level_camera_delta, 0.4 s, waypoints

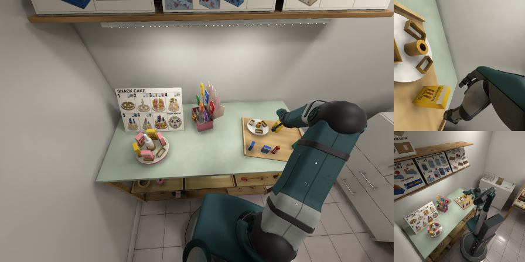R 566 652 574, 59 79 16, -7 -14 99, 45, tips 15 6 124, 15 88 125, 6 43 74. Base. Head 19 54. Camera 774, 0 80 59, 100 0 0

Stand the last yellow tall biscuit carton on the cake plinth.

R506494498524534538501t500499500i500501500m500500500 B500500500
